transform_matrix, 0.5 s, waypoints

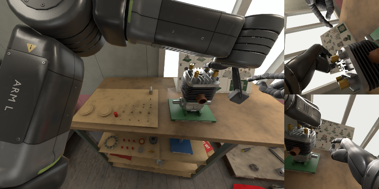R 528 -193 179, 29 49 -82, 92 9 38, 0, tips 33 78 94, 29 110 121, 5 40 64, -10 38 59, -22 37 55. L 600 -42 238, 69 49 -53, -57 82 0, 1, tips 15 -35 124, 17 -59 125, 6 -44 69, -10 -40 61, -21 -40 55. Base. Head 25 30. Camera 169 36 409, 68 37 -64, 41 -91 -8
right matrix: -0.260 0.920 0.293 0.528 0.870 0.091 0.486 -0.193 0.420 0.381 -0.824 0.179; gripper: 0.000; thumb: 0.033 0.078 0.094; index: 0.029 0.110 0.121; middle: 0.005 0.040 0.064; ring: -0.010 0.038 0.059; little: -0.022 0.037 0.055
left matrix: -0.434 -0.574 0.695 0.600 -0.304 0.819 0.487 -0.042 -0.848 0.000 -0.530 0.238; gripper: 0.001; thumb: 0.015 -0.035 0.124; index: 0.017 -0.059 0.125; middle: 0.006 -0.044 0.069; ring: -0.010 -0.040 0.061; little: -0.021 -0.040 0.055
base: 0.000 0.000 0.000
head: 0.435 0.525

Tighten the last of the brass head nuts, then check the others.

right matrix: -0.260 0.920 0.293 0.528 0.870 0.091 0.485 -0.192 0.419 0.381 -0.824 0.179; thumb: 0.032 0.078 0.094; ring: -0.010 0.037 0.059
left matrix: -0.461 -0.493 0.738 0.599 -0.260 0.870 0.419 -0.043 -0.848 0.002 -0.529 0.238; gripper: 0.000; thumb: 0.018 -0.057 0.115; index: 0.020 -0.039 0.117; middle: 0.006 -0.044 0.064; ring: -0.010 -0.041 0.058; little: -0.021 -0.041 0.051
